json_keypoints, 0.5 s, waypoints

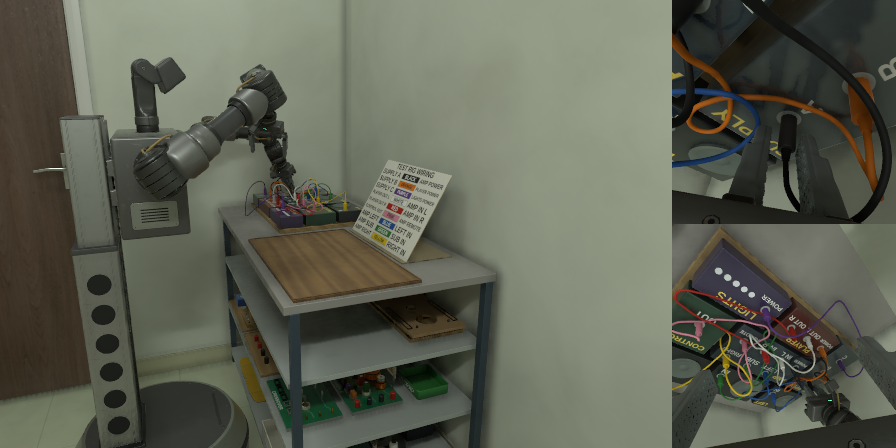R 457 230 309, 12 44 -89, -85 50 13, 110. L 652 647 91, 41 28 -87, -58 82 -1, 21. Base. Camera 39 -1516 501, 35 90 -26, 93 -36 0
{"right": {"points": [442.7, 177.6, 415.7, 512.8, 197.5, 300.3, 401.8, 262.9, 317.3]}, "left": {"points": [602.7, 613.7, 195.3, 639.8, 663.9, 90.7, 663.4, 630.3, 91.0]}, "base": [0.0, 0.0, 0.000]}

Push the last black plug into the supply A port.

{"right": {"points": [442.4, 179.2, 416.1, 512.5, 199.1, 300.7, 401.5, 264.5, 317.7]}, "left": {"points": [559.8, 587.2, 285.0, 595.7, 640.2, 180.8, 622.5, 601.4, 181.0]}, "base": [0.0, -0.1, 0.000]}
